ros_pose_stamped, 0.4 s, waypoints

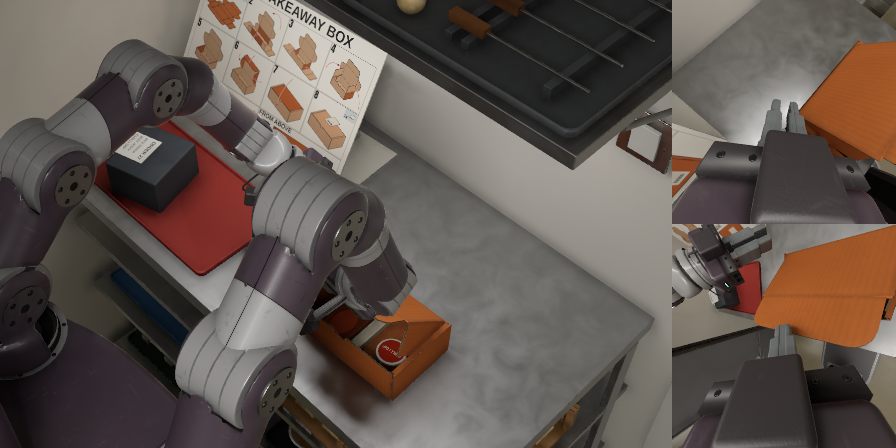R 440 -4 209, 23 61 -75, 19 -79 -58, 0. L 596 119 125, 43 -54 -72, -83 -55 -8, 12. Base. Camera -165 -621 1311, 46 47 -75, 71 -71 0
right_pose: {position: {x: 0.4397, y: -0.0041, z: 0.2094}, orientation: {x: -0.935, y: -0.052, z: -0.143, w: 0.320}}
right_gripper: {position: 0.0000}
left_pose: {position: {x: 0.5955, y: 0.1188, z: 0.1249}, orientation: {x: 0.810, y: -0.452, z: 0.345, w: 0.143}}
left_gripper: {position: 0.0117}
base: {forward: 0.0000, left: 0.0000, turn_left: 0.000}

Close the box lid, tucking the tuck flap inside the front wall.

right_pose: {position: {x: 0.4398, y: -0.0038, z: 0.2089}, orientation: {x: -0.935, y: -0.052, z: -0.143, w: 0.321}}
left_pose: {position: {x: 0.6054, y: 0.0579, z: 0.1064}, orientation: {x: 0.768, y: -0.561, z: 0.253, w: 0.176}}
left_gripper: {position: 0.0087}
base: {forward: 0.0001, left: 0.0000, turn_left: 0.000}
